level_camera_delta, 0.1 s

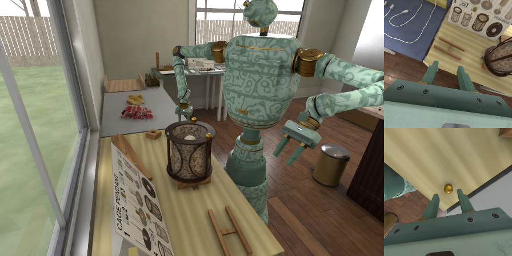R -43 640 1333, 0 100 0, -99 0 17, 44. L 317 414 610, -55 78 -30, -48 0 88, 47. Base. Camera 698, 1 45 89, 100 -2 0

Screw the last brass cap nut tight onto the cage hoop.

R501506501500500500500 L500500500 B500500500
